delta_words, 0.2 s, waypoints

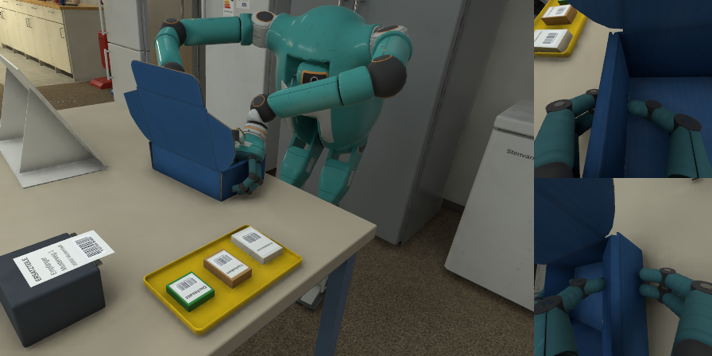R -235 398 930, 9 69 -72, -66 58 48, 42, tips 0 -31 130, 12 28 131, -12 28 131. L -51 435 783, -27 71 -65, -80 20 56, 8, tips 0 14 128, 12 -12 132, -12 -11 130. Base. Camera 443, 3 45 89, 100 -7 0

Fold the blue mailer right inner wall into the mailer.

R down 10 near 4 tipaway 3 cw 2 tipleft 9 close 4t500504499i500500500m500499501 L right 2 down 16 near 3 tipnear 1 cw 1 tipleft 1 close 3t500500500i500506497m500501500 B500500500
